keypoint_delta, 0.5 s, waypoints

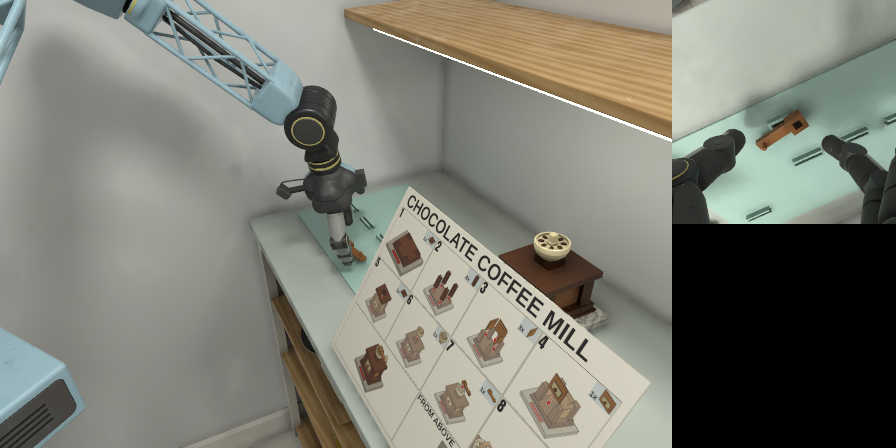R -24 573 884, 15 97 18, 5 -19 98, 85, tips 0 -55 176, 30 123 159, 0 53 178, -30 124 157. Base. Camera 1438, -4 52 85, 100 8 0

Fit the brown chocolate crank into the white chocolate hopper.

R481505485580483525500484523t500500500i500502498m500500500r500499501 B500500500
